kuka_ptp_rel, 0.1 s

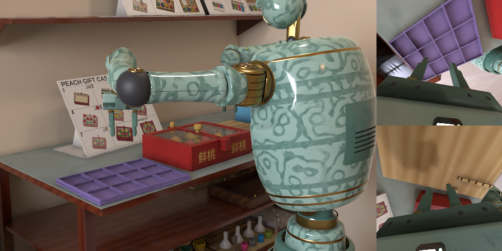R joints 116 43 -105 96 -112 99 -96, 550 -226 130, 1 0 -100, -89 -46 -1, 35. L joints 111 78 -91 114 134 -117 32, 444 389 157, 0 -1 -100, -70 -72 1, 54. Torso joints 225. Base. Camera -762 1310 523, 69 -69 -22, -70 -71 0

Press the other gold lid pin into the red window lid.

R: PTP_REL {A1 0.25, A2 3.83, A3 -0.57, A4 1.50, A5 -0.58, A6 -0.21, A7 -0.44}
